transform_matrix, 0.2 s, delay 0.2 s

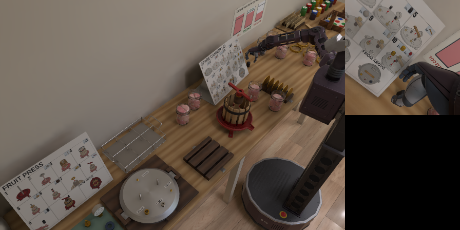R 572 -359 115, -1 1 -100, 100 -7 -1, 42, tips 13 12 105, 20 67 105, 6 66 105, -8 34 55, -18 33 49. Base. Camera 9 1264 1331, 41 -54 -74, -79 -61 0
matrix: 0.070 0.998 -0.005 0.572 0.998 -0.070 0.007 -0.359 0.007 -0.006 -1.000 0.115; gripper: 0.042; thumb: 0.013 0.012 0.105; index: 0.020 0.067 0.105; middle: 0.006 0.066 0.105; ring: -0.008 0.034 0.055; little: -0.018 0.033 0.049
base: 0.000 0.000 0.000

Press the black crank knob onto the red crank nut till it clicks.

matrix: 0.132 0.991 -0.002 0.608 0.991 -0.132 0.001 -0.423 0.001 -0.002 -1.000 0.085
